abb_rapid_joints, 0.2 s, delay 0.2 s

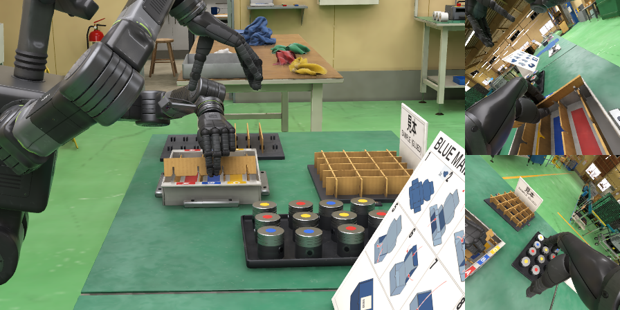R joints 144 55 -83 110 -84 99 -124, 447 -228 275, 0 0 -100, 100 0 0, 96, tips 15 -12 123, 21 106 124, 4 106 125, -13 107 122, -28 104 102. L joints 87 33 -68 108 104 -50 -25, 445 -58 59, -2 -39 -92, 1 92 -39, 0, tips 14 -38 125, 19 -52 124, 5 -52 125, -10 -40 65, -21 -39 60. Torso joints 149. Base. Camera 234 -1532 486, 17 95 -26, 98 -18 -2
T_ROB_R: MoveAbsJ [144.0,54.8,-83.5,110.4,-83.9,98.7,-123.8], vmax, fine, tool0;
T_ROB_R: g_MoveTo 96.0;
T_ROB_R: Set_thumb [15.0,-12.0,123.1];
T_ROB_R: Set_index [21.1,105.6,124.2];
T_ROB_R: Set_middle [4.0,106.3,125.3];
T_ROB_R: Set_ring [-12.5,106.7,121.6];
T_ROB_R: Set_little [-28.1,104.4,102.2];
T_ROB_L: MoveAbsJ [86.7,32.6,-68.0,107.6,103.8,-50.1,-24.7], vmax, fine, tool0;
T_ROB_L: g_MoveTo 0.0;
T_ROB_L: Set_thumb [14.4,-37.5,125.0];
T_ROB_L: Set_index [18.9,-52.2,123.9];
T_ROB_L: Set_middle [4.7,-52.4,125.0];
T_ROB_L: Set_ring [-9.6,-40.2,65.4];
T_ROB_L: Set_little [-21.2,-39.0,59.8];
Set_torso [149.3];
Set_base [0.0,0.0,0.0];

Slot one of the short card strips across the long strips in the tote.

T_ROB_R: MoveAbsJ [144.0,54.8,-83.5,110.5,-83.9,98.7,-123.7], vmax, fine, tool0;
T_ROB_L: MoveAbsJ [94.4,33.1,-69.3,105.4,105.0,-63.1,-25.5], vmax, fine, tool0;
T_ROB_L: Set_thumb [16.7,-52.6,120.9];
T_ROB_L: Set_index [18.9,-48.9,121.8];
T_ROB_L: Set_middle [4.8,-49.8,123.7];
T_ROB_L: Set_ring [-9.6,-40.3,66.4];
T_ROB_L: Set_little [-20.8,-38.7,59.2];
Set_base [-0.1,0.1,0.0];
